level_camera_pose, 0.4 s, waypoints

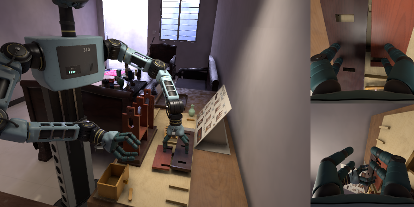R -68 464 618, 94 21 -26, -24 97 -9, 35, tips 19 -26 131, 19 25 131, -19 26 131, -19 -25 131. L 123 577 789, 8 99 -14, -97 11 22, 92, tips 19 54 131, 19 -54 132, -19 -54 131, -19 54 131. Base. Camera 628, 1 39 92, 100 -3 0
R483616405594521474476597491035t500500500i500500500m500500500r500500500 L531644447508599486403511522092t500500500i500500500m500500500r500500500 B500500500

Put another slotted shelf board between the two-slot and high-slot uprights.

Rt500501500 L528644448508599486403511522092r500501500
